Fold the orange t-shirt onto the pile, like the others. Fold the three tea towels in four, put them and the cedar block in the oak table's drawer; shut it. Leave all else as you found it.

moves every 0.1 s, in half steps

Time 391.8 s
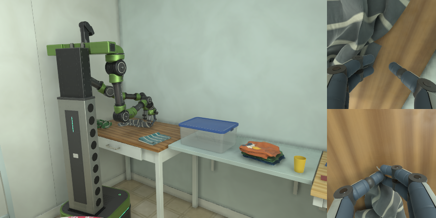C511 R469644786495600495430493429000t500495641i512506644m488506644e414605705 L455644835498600496548505588026t500522645i512479647m488479647e375564780

L489536478
L486528476
L484522477
L486514480
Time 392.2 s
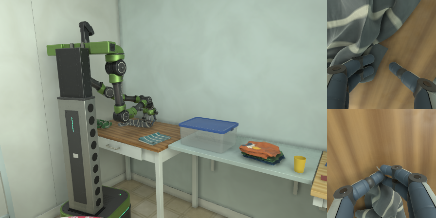C511 R469644786495600495430493429000t500495641i512506644m488506644e414605705 L453650832498600496548505588026t500522645i512479647m488479647e374567778

L488510484
L489510486
L491508489
L492508491
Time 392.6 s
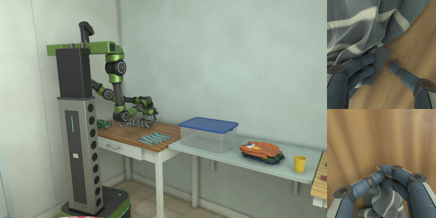C511 R469644786495600495430493429000t500495641i512506644m488506644e414605705 L452651830498600496548504588026t500522645i512479647m488480647e372570776

L493508492
Lm500499500
hold
hold
L494508494493500504500
